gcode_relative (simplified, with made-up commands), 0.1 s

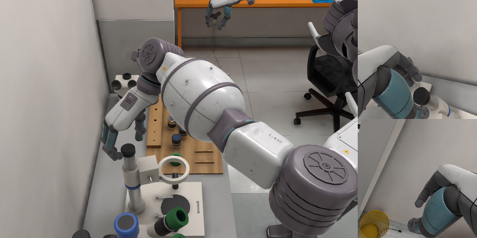R 442 -600 1054, 18 -3 -98, 97 -17 18, 15, tips 22 33 154, 23 83 155, 9 55 93. L 751 243 1188, 0 2 -100, -71 -70 -2, 56, tips 21 -20 153, 34 -96 155, 9 -96 155. Base. Camera 618 868 1893, 0 -71 -70, -100 1 0

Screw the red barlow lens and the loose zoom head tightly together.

T1 G91 G1 X0.0 Y0.0 Z0.0 A0.0 B0.0 C0.0 S15.0
T2 G91 G1 X2.3 Y-9.7 Z2.0 A-0.6 B-0.1 C-1.0 S74.8
T2 M100 (thumb) -0.1 3.6 0.5
T2 M100 (index) 0.1 -3.7 0.0
T2 M100 (middle) 0.0 -3.9 0.1
